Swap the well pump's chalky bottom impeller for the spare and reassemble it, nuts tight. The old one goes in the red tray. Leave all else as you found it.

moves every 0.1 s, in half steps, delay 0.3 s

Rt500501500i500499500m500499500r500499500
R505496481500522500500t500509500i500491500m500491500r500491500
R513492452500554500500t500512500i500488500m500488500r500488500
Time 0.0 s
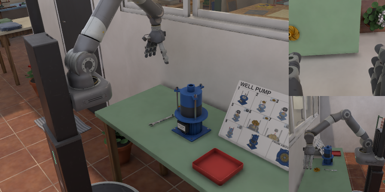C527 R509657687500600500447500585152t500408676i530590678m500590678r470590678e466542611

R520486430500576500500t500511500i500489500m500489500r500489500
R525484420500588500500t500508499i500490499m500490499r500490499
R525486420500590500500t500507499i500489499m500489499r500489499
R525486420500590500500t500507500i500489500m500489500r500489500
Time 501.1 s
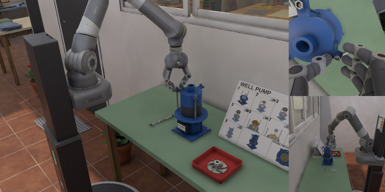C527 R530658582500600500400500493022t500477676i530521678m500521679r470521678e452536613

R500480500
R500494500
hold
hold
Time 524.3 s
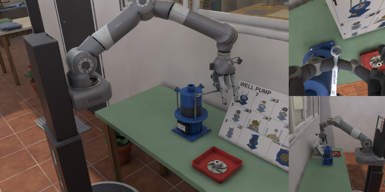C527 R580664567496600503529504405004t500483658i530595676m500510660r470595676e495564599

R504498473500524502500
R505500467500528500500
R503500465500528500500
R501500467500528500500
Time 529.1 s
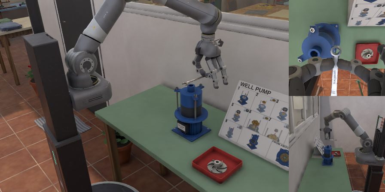C527 R559641567496600501568504427004t500483658i530595676m500510660r470595676e474539596

R457510567500432502500
R457512565500432500500
R457514565500432500500
R455518567500432502500
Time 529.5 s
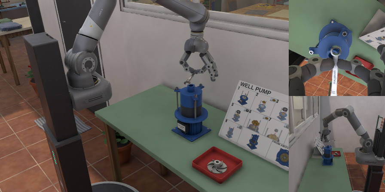C527 R548644584496600498597504478004t500483658i530595676m500510660r470595676e464533597

R457522565500432502500
R458526563500432500500
R460532558500432500500
R465540551500436500500
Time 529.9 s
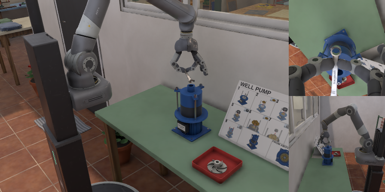C527 R540647596497600496597504524004t500483658i530595676m500510660r470595676e456529595

R473548540500442500500
R483546523500456500500
R493538509500472500500
R498528502500486500500
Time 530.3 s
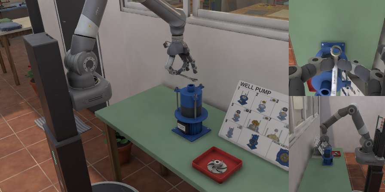C527 R532656608499600495574504567004t500483658i530595676m500510660r470595676e455528596

R500520500
R498512500
hold
hold
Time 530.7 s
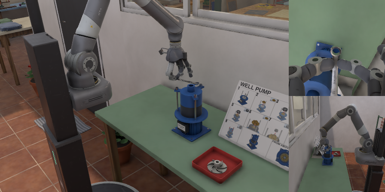C527 R531663609499600494564505577004t500483658i530595676m500510660r470595676e457530598

hold
R506498497502500500500
R509498495
R507500495
R504500497500498498500
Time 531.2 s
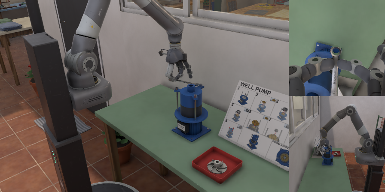C527 R531664609500600495564504577004t500483658i530595676m500510660r470595676e458530598

R501498496500496498500
R497498490500494500500
R492500483500488500500
R489500477500482500500e490492489
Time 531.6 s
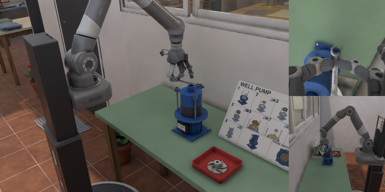C527 R533664608500600495563503578004t500483658i530595676m500510660r470595676e458530597

R486498476500478500500
R488498473500478500500
R492500475500480500500
R495500480500484500500
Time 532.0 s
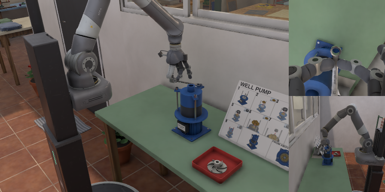C527 R531664604501600496554503584004t500483658i530595676m500510660r470595676e457529594

R497500490500490500500
R502500498
hold
hold
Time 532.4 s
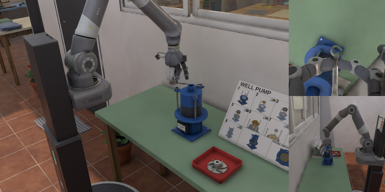C527 R529664600501600496541503591004t500483658i530595676m500510660r470595676e456527591

hold
R502498500500502500500
R504498501500504498500
R506500501
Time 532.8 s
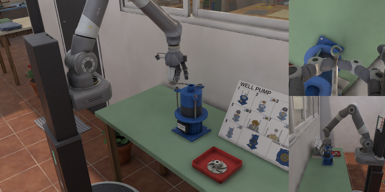C527 R529664600501600496541503591004t500483658i530595676m500510660r470595676e457528591

R508500499
R508500499
R508500501500502500500
R510498511500512500500
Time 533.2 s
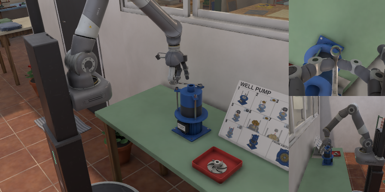C527 R530664600502600496543503590004t500483658i530595676m500510660r470595676e457528592

R513498522500524500500
R518500528500528500500
R520500525500528500500
R520500523500528498500
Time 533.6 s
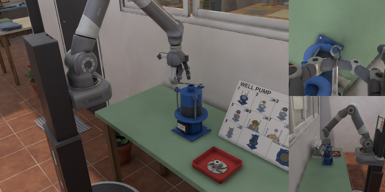C527 R532663601501600496549503587004t500483658i530595676m500510660r470595676e458529594

R521500523500530498500
R523500523502528500500
R525500523502528500500
R525498519500528498500
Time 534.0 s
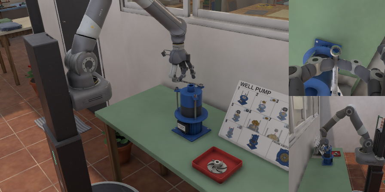C527 R536664607501600496566503575004t500483658i530595676m500510660r470595676e461532599

R525498519500528498500
R527500516500528500500
R529500516500530500500
R530500514500528498500
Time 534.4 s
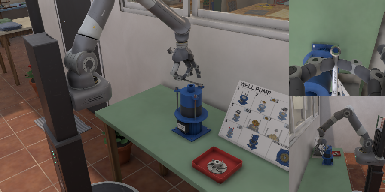C527 R541663612500600496581502558004t500483658i530595676m500510660r470595676e463536604

R530500512500528500500
R530500510500528500500e516524524
R532500510500528498500
R531500508500528498500
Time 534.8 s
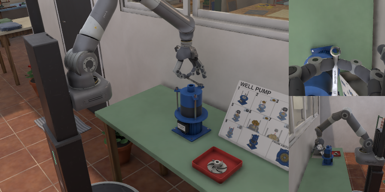C527 R548664616498600496593503536004t500483658i530595676m500510660r470595676e467541608

R531498506500526500500
R521498503500516500500
hold
hold
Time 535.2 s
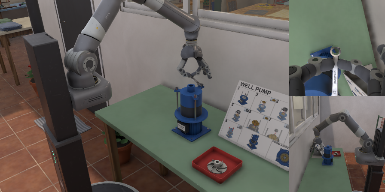C527 R554663618498600497598503518004t500483658i530595676m500510660r470595676e471546612

hold
R514500500500512500500
R526500500500524500500
R532500499500526500500
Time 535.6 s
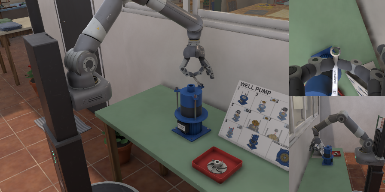C527 R555663618498600497599503513004t500483658i530595676m500510660r470595676e471546612

R530500500500524500500
R518500497500516498500
R508500499500506498500
hold
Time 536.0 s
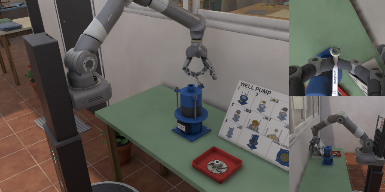C527 R560663618497600497600503497004t500483658i530595676m500510660r470595676e475551614

hold
R496500499500494500500
R490498499500490498500
R488498502500490498500
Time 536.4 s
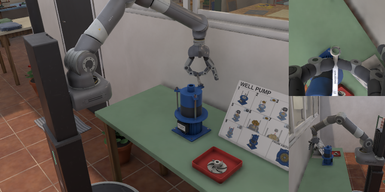C527 R562664618498600498600502492004t500483658i530595676m500510660r470595676e475551614

R491498505500494500500
R493500509500496500500
R492502513
R492500515
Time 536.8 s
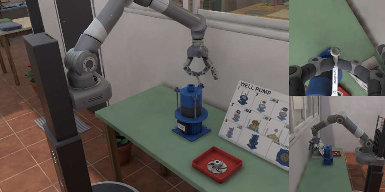C527 R560663619499600498600501498004t500483658i530595676m500510660r470595676e473549614

R494498517
R496500513
hold
hold
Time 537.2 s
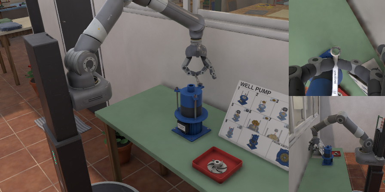C527 R559663622499600498600501499004t500483658i530595676m500510660r470595676e472549615

hold
hold
R498474498500496500500
R493448497500490500500
R470438490500480500500
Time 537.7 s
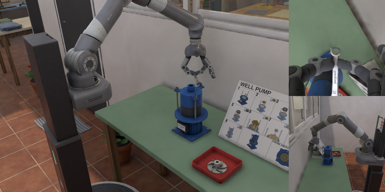C527 R558664623499600498600501499004t500483658i530595676m500510660r470595676e472549615

R441446482498472502500
R422462477498468500500
R411482474498468500500e434446465
R409496473498468502500e438452462
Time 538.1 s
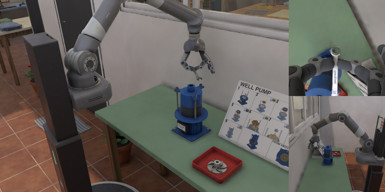C527 R554654621499600498599501511004t500483658i530595676m500510660r470595676e464540609

R409504473498466502500e443456456
R409508473498466502500e447460451
R409512473498468502500e448466449
R409514473498468502500e452470448
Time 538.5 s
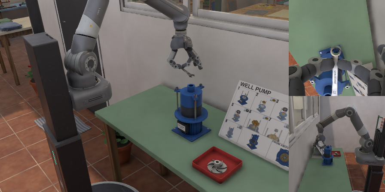C527 R535650615500600497594501535004t500483658i530595676m500510660r470595676e450528600

R411518474498468502500e456474450
R420524475498470500500e465480456
R432530479500474500500
R456532488500480502500
